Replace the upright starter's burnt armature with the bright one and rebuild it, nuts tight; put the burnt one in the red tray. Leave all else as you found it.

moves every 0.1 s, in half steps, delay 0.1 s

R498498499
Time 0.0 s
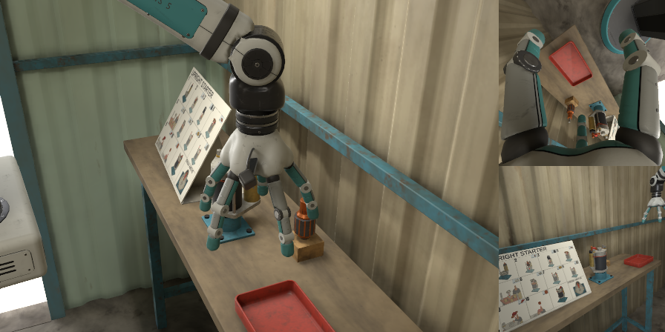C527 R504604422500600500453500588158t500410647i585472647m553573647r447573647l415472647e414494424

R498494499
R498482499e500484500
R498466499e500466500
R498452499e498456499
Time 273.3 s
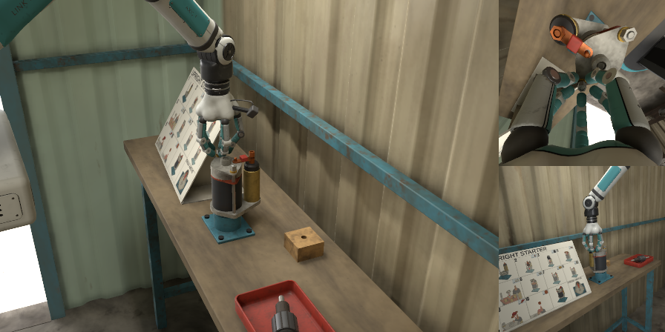C527 R483633547500600500402500481027t500478646i521494646m513518646r487517646l480493646e434507483

R500496496500416500500t500505500m498497500
R499496497500456500500t500505500i496501500m497496500r502497500l504501500
Rt500505500i496501500r502497500l504502500
Rt500505500i496501500m497496500r502497500l504502500
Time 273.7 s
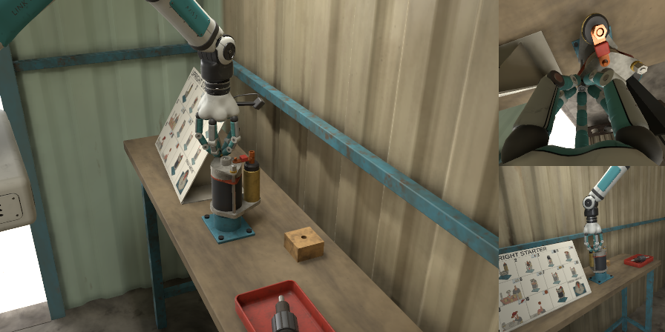C527 R483633547500600500422500437018t500484647i517495646m510514646r490514646l484494646e434507483

Rt500505500i496501500m497496500r502497500l504502500
Rt500500499i496501500m497496500r502496500l504501500
Rt500499499i496501500m500500499r501498500l505501500
R498500496500524500500t500502499i499500500m499498499r501499500l501500500
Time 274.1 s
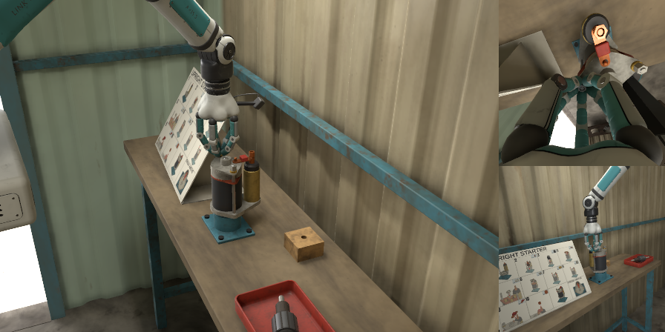C527 R483633547500600500422500437012t500487647i513496647m508512648r491511647l487496647e434507483

R499500497500566500500t500508497i493503495m495493495r505494495l507503495
R499500497500594500500t500513494i486505490m490486491r509488491l515505490
R498498496500604500500t500515491i481507486m486482486r512484487l520506486
R498498496500606500500i482507488l518505488
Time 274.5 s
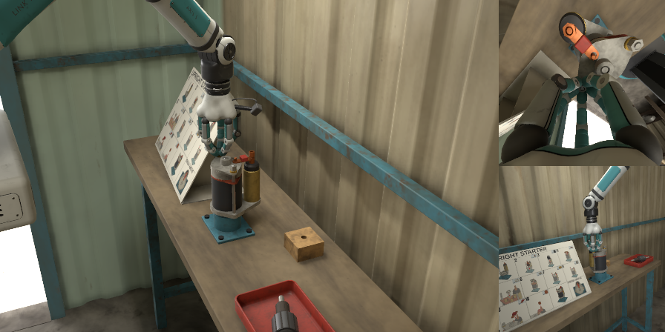C527 R483633547500600500401500484009t500489646i512496646m508511647r492510646l489497646e434507483

R498498496501604498500m487483487
R498496496501604498500
R498496496500604500500
R498496496500604500500
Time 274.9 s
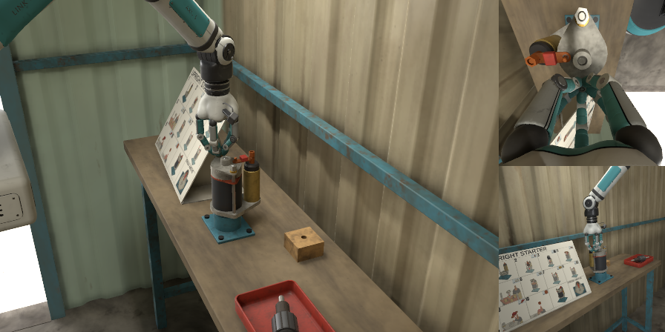C527 R483633547500600500420500560008t500489646i511496646m508510646r492510646l489496646e433507483

R499496497500604500500
R498496499502606501500
R498496499502606501500
R499496497500604500500
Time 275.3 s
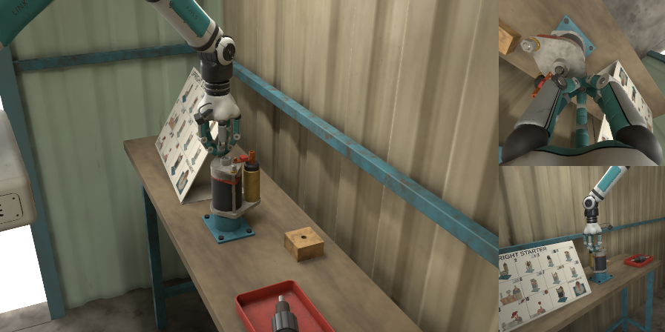C527 R483633547500600500487500599008t500489646i511496646m508510646r492510646l489496646e434507483

R498496499500604500500
R498496499500604500500
R499496497500604500500
R499496497501604498500t500515491i483506489m486484487r512486489l516506489
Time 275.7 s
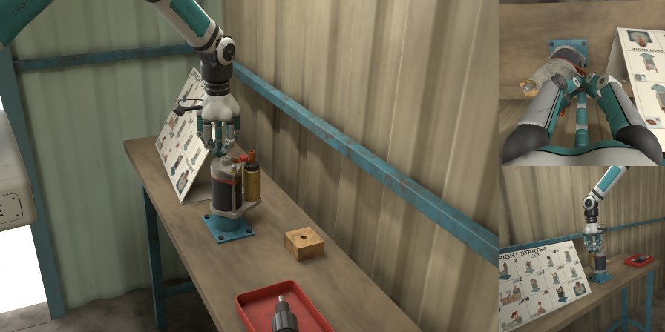C527 R483633547500600500561501579008t500489646i511496646m508510646r492510646l489496646e434507483

R499496497501606498500
R499496497500606500500
R499496497500604500500
R499496497500604500500
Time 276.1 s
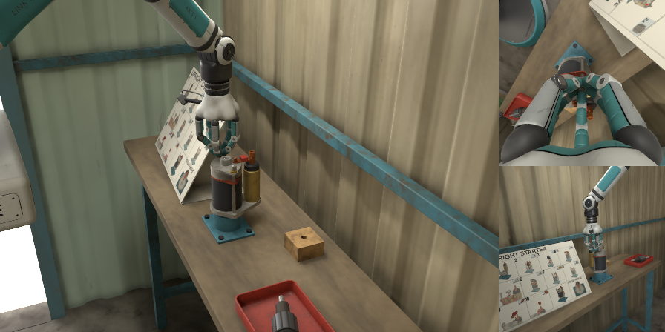C527 R483633547500600499599500512009t500489646i511496646m508511646r492510646l489496646e433507483

R499496497500604500500
R499496497500604500500
R500496496501604498500i484506489m486483486
R500496496501606498500
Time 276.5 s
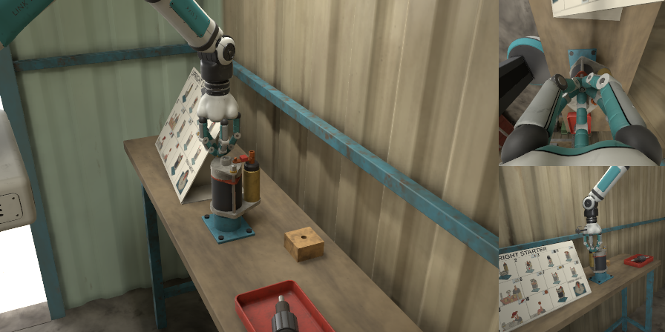C527 R483633547500600499578500438009t500489646i511496646m508511646r492510646l489496646e434507483

R500496496500606500500
R500496496500604500500
R500496496500604500500t500510494i489504493m491488491r508491493l511504493
R499496494500604500500t500502499i497501499m498497499r502498499l503501499
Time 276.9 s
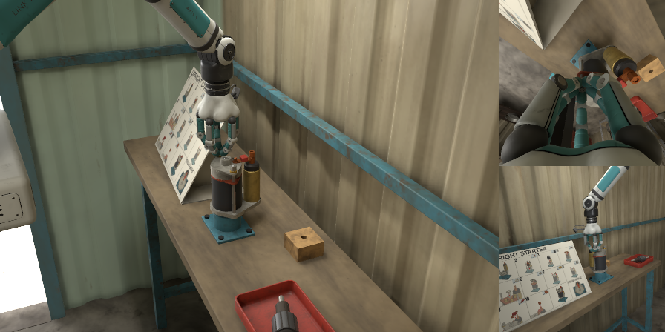C527 R483633547500600500510500401009t500489646i511496646m508511646r492510646l489496646e434507483

R498496496501594498500t500499500i501500500m500501500r500501500l499500500
R498498496501556498500m500501500
R498498496500508500500t500500499i501500499m500501499r500501499l500500499
R499498497500454500500t500500499m500501499r499501499l500500499
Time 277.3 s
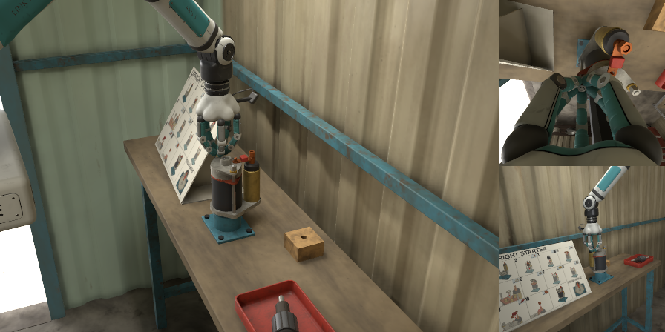C527 R483633547500600500458500409012t500487647i513495646m509512647r492511646l487496647e434507483

R499498497500414500500t500497499i503499499m502503499r498503499l497499499
R499498497500398500500t500491500i507498500m505506500r495507500l492497500
R499498497500396500500m504505500l491497500
R499498497500396500500t500495501r498504501l494498501
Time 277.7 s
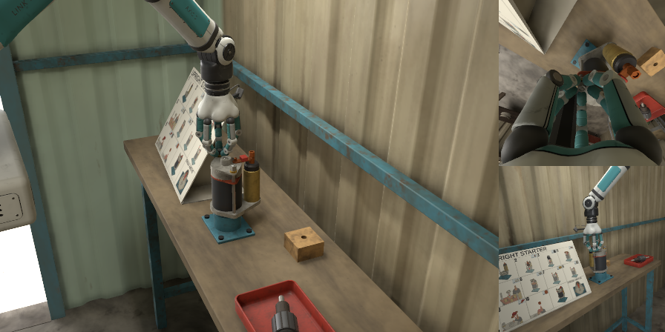C527 R483633547500600500519500402022t500481646i517494645m511516646r489515645l483494646e434507483

R498498496500396500500i502500501r500501501l498500501
R498498496500396500500
R499496497500396500500
R500496496500394500500
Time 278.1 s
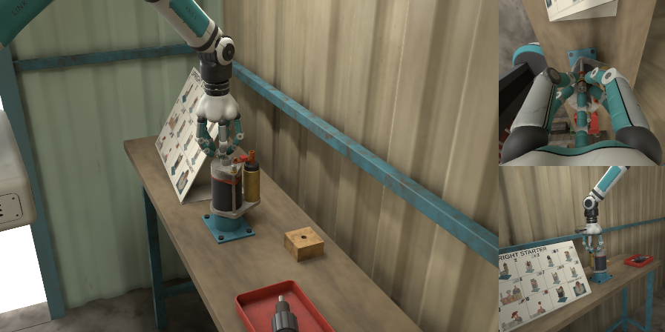C527 R483633547500600500583500445027t500478647i521493646m513518646r488517646l479493647e433507483

R500498496500394500500
R499498497500396500500
R499498497500396500500
R499498497500396500500
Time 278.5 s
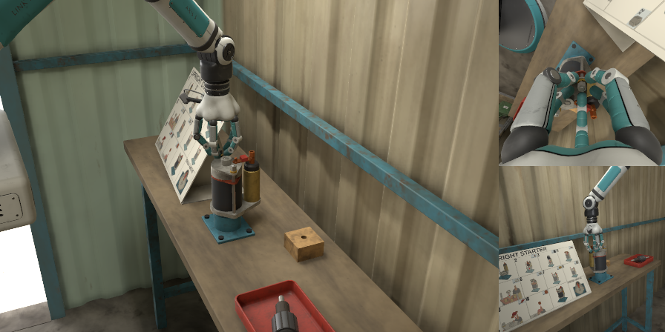C527 R483633547500600500598500521027t500478647i520493647m513518646r488517646l479494647e433507483

R499498497500396500500
R499498497500396500500
R499498497500396500500
R499498497500396500500
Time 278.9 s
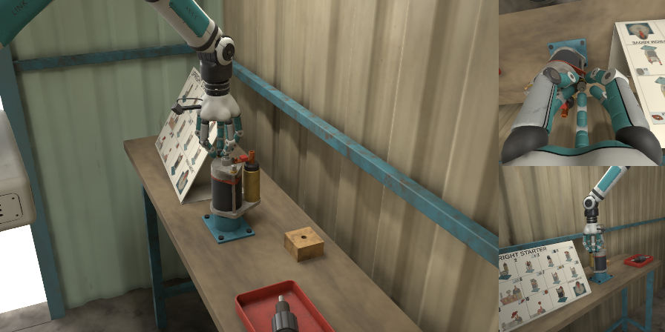C527 R483633547500600500554500584027t500478647i520493647m513518646r488517646l480494647e433507483

R499496497500396500500
R498496496500396500500
R498498496500394500500
R499498497500394500500
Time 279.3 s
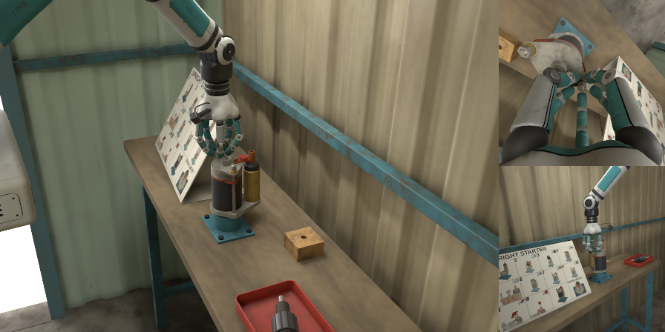C527 R483633547500600500477500597027t500478647i520493647m513518646r488517646l480494647e434507483

R499498497500396500500
R499498497500396500500
R499498497500396500500
R499498497500396500500
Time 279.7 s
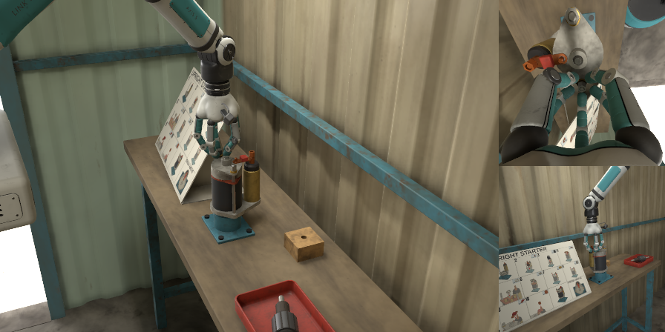C527 R483633547500600500414500552027t500478647i520493647m513518646r488517646l480494647e434507483

R498498496500396500500
R498498496501396498500t500502500i499500500r500499500l501500500
R499496497501396498500t500505500i496501500m498497500r502496500l505501500
R499498497500396500500t500506500i496501500r503496500
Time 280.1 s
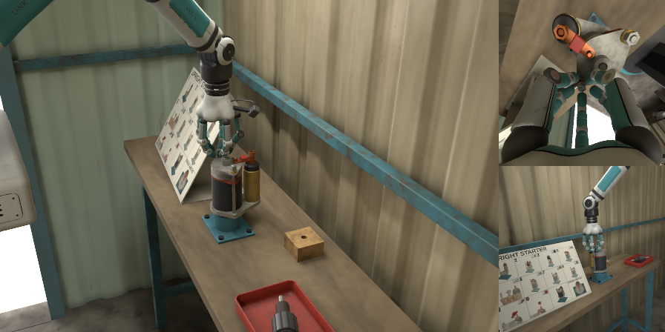C527 R483633547500600500403500476027t500479647i520494646m513518646r488517646l480494647e434507483

R499498497500426500500t500506500i495501500r503496500l505502500
R499498497500470500500t500506500i495502500m497496500r503496500l505502500
Rt500506500i495502500r503496500l505502500
Rt500501500i495502500m497496501r503496500l506502500
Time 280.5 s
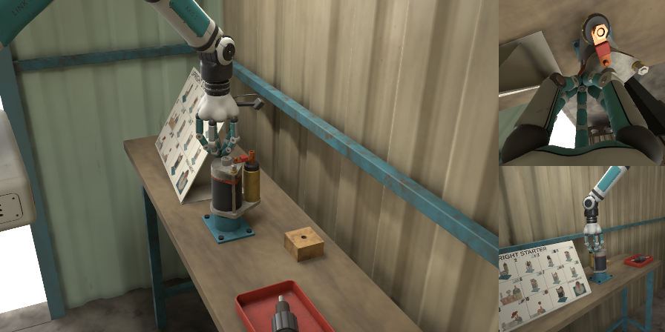C527 R483633547500600500422500437015t500486647i514495647m510514646r491512647l486496647e434507483

Rt500500499i495502500m497496500l502500499
R498498496502532501500i499500499m497496500r500499499l501500499
R498498496502574501500
R499498497500598500500t500508496i490503494m495494495r506492495l511504494
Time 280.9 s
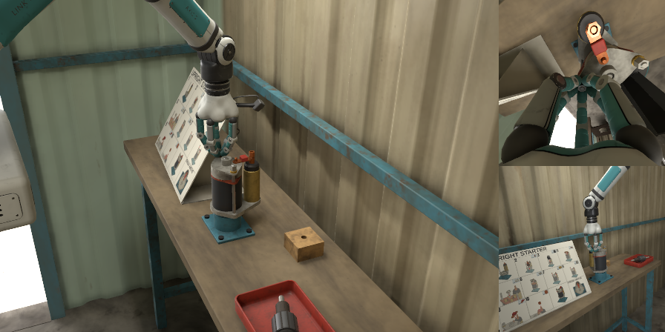C527 R483633547500600500412500452012t500486647i513496648m508511648r492511647l487496648e434507483

R499498497500604500500t500513493i483506490m491489490r510486490l519506489
R499498497500604500500t500516491i479507487m488485487r513481487l524507485
R499496497500604500500l522506486
R499496497500606500500i480507487r511481487l522506486
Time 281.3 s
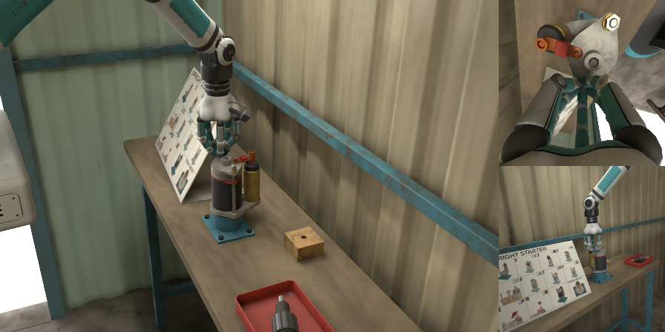C527 R483633547500600500404500528008t500488646i511496646m508510646r494511647l488497647e434507483

R499496497500606500500m487485488
R499496497500604500500
R499496497500604500500
R499496497500604500500
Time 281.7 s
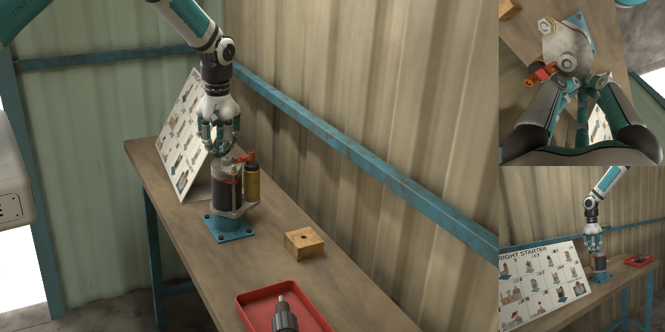C527 R483633547500600500453500588008t500488646i511496647m508509646r494511647l488496647e434507483

R499496497500604500500i481508487m487486488r509480486
R499496497500604500500
R499496497500606500500
R499496497500606500500
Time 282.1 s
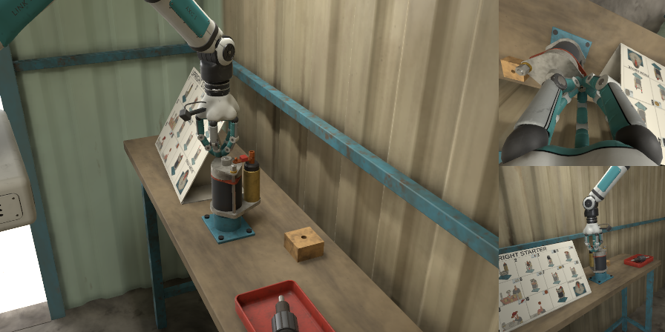C527 R483633547500600500529500596008t500488646i511496647m507510646r493510647l488496647e434507483

R499496497500604500500
R499496497500604500500
R499496497501604498500
R499496497501604498500
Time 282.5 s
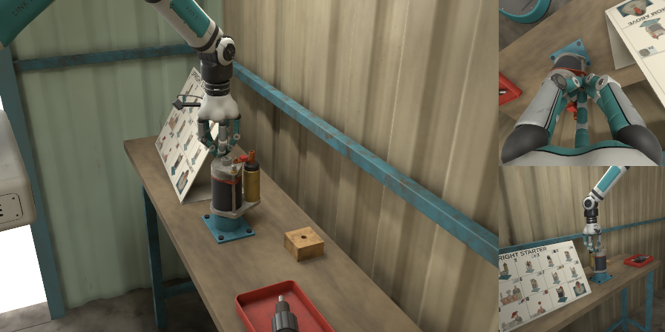C527 R483634547500600499589500546008t500488646i511496647m507510646r493510647l488496647e434507483

R499496497502604501500
R499496497502606501500
R499496497500606500500
R499496497500604500500
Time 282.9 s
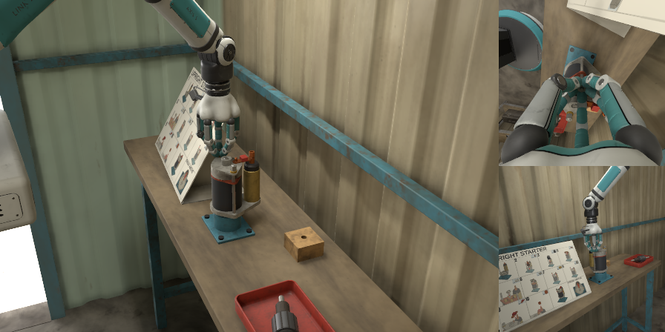C527 R483634547500600500595500468008t500488646i511496646m507510646r493510647l488496647e434507483

R498496496501604498500
R498496496501604498500
R499496497500604500500
R499496497500604500500
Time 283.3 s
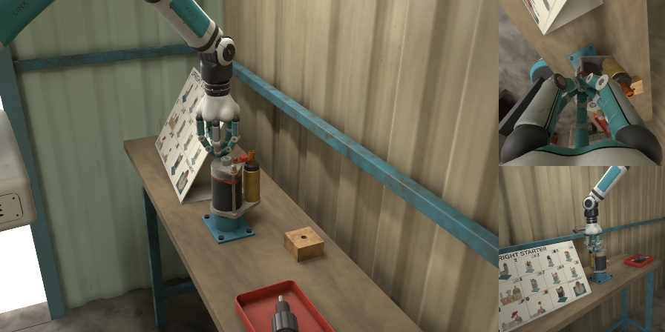C527 R483634547500600500544500410008t500488646i511497646m507510646r493510647l488496647e434507483

R498496496500604500500t500508496i489504494m492492494r506488493l512504493
R498496496501606498500t500501500i499500500m499499500r501499500l501500500
R499496497501588498500t500499500i501500500m500501500r500501500l499500500
R499498497500548500500m500501499
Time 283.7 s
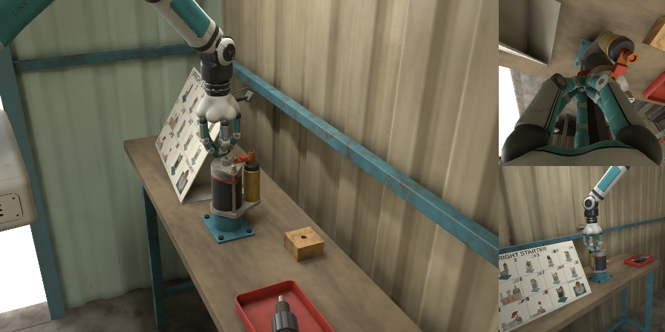C527 R483633547500600500468500405011t500487647i512496647m508510647r493511648l487496648e434507483

R499498497500498500500t500500499i500500499m500501499r499500499l500500499
R499498497500446500500t500499499i501500499m500501499r499500499l499499499
R498498496500410500500t500495499i504499499m502503499r497503499l496498499
R498498496500398500500t500491500i508497500m505506500r494506499l491497499
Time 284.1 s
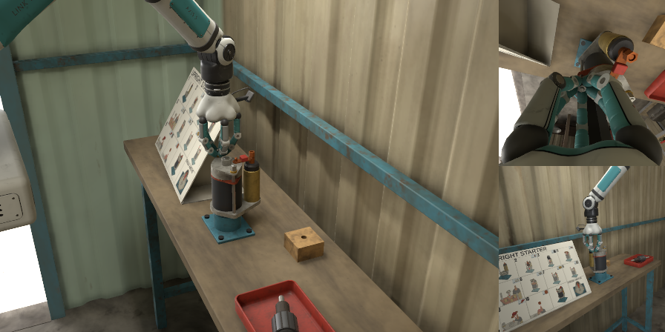C527 R483633547500600500483500401014t500486646i513496647m509512646r491513647l486495647e434507483

R499498497500398500500t500493500i507498500m504505501r496505500l493498500
R499498497500398500500l496499500
R499498497500398500500
R499498497500398500500
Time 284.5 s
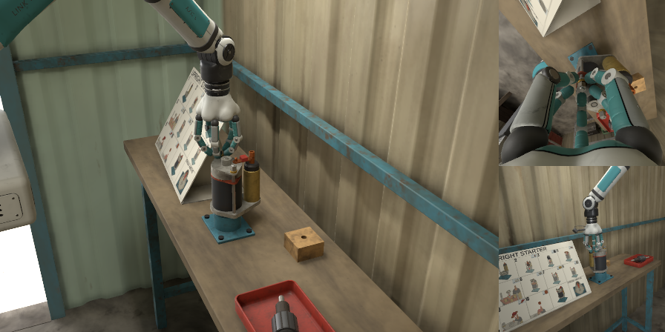C527 R483634547500600500557500418027t500478646i520494646m512517647r487517647l479493647e434507483

R499498497500398500500t500501500
R499498494500398500500
R500498496500398500500
R499496497500398500500
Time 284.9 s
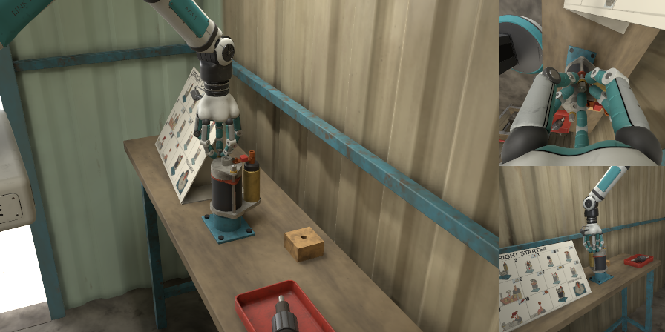C527 R483634547501600500598499481027t500479646i521494646m513517647r487517647l479493647e433507483

R499498497499398502500
R499498497499398502500
R499498497500398500500
R498496496502396501500
